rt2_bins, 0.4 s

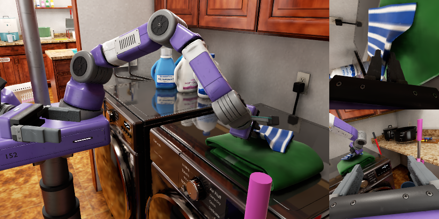R 410 13 249, 56 82 -7, 83 -56 -1, 94. L 437 568 116, -28 76 -59, 20 -55 -81, 16. Camera 985 -58 485, -82 45 -35, 48 88 -1

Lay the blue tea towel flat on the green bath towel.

0 128 128 128 128 128 128 0 117 120 126 128 126 81 254
